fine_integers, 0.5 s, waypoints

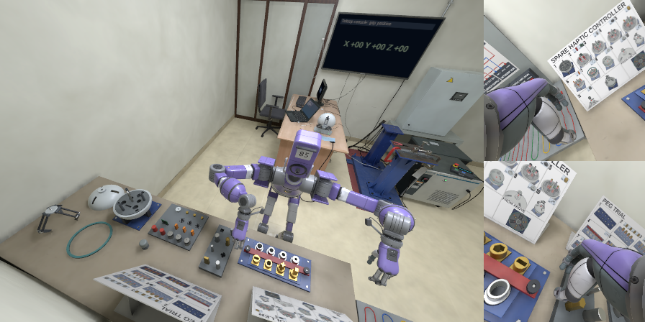R 540 -194 119, 1 1 -100, 100 -2 1, 36, tips 15 21 124, 24 73 125, 7 72 125, -10 40 66. L 530 354 243, 0 0 -100, -100 0 0, 50, tips 15 -14 124, 24 -80 125, 6 -79 125, -10 -40 66. Base. Camera 961 -102 1000, -75 -21 -63, -31 95 6
54011,-19389,11943,22426,21938,261,3623,1499,2130,12411,2384,7263,12500,651,7242,12516,-977,4044,6594,52994,35407,24267,-22240,22187,-82,5012,1464,-1433,12404,2409,-7967,12522,602,-7922,12505,-1019,-4001,6600,0,0,0

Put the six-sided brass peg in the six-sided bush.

53361,-27024,11486,22426,21963,64,3584,1513,2130,12416,2371,7334,12503,615,7292,12477,-978,4052,6611,52999,35414,24309,-22236,22181,-77,5035,1473,-1420,12404,2406,-7972,12519,599,-7989,12499,-1020,-3965,6574,21,15,5
